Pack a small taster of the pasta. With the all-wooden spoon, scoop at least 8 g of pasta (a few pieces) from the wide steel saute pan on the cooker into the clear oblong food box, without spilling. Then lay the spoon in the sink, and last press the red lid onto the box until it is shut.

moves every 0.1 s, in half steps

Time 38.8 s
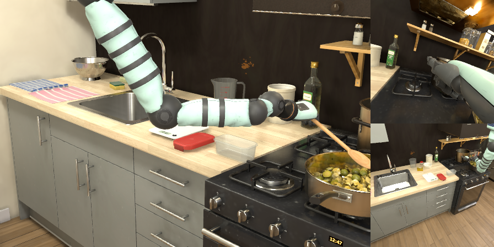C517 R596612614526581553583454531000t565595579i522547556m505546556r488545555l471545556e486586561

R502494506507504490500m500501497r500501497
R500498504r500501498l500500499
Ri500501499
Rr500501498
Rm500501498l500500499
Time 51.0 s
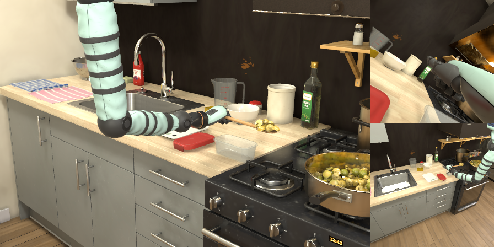C517 R539630672558569543554428542000t565595579i522546556m505545554r488542549l472543551e448596573

R441508566498496500500
R443506564498496500500
R443508564500496500500
R443508564500496500500
R447506560498496500500
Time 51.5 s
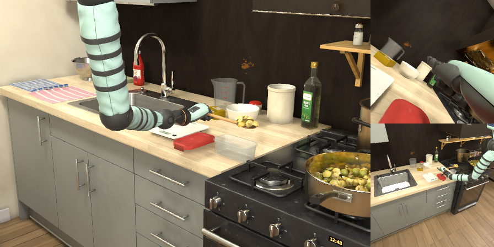C517 R521633691556569546553428545000t565595579i522546556m505545554r488542549l472543551e448594584

R452506553498496500500
R459506545
R467504536498498500500
R478502526
R485502517500498500500
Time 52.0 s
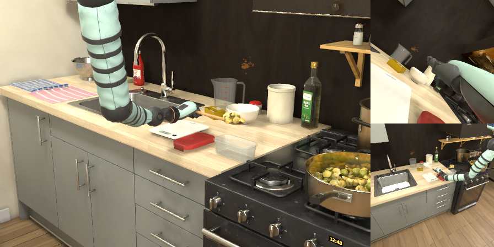C517 R511634703555569546551428546000t565595579i522546556m505545554r488542549l472543551e447590594

R491500509
hold
hold
hold
R502506500502500502500
